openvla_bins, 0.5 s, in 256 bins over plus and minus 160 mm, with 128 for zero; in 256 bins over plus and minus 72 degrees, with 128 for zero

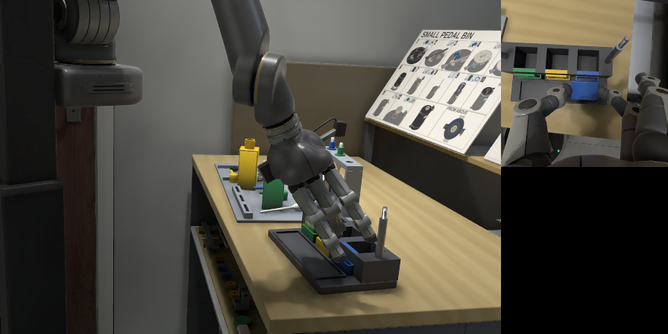R 133 94 936, 43 83 36, 28 25 -93, 44, tips 0 -35 176, 30 97 175, 0 33 178, -30 104 172. Base. Camera 1234, 6 -97 -24

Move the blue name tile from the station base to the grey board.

148 63 182 123 124 152 50 128 128 128 128 127 129 128 128 128 128 125 129 128 128 128
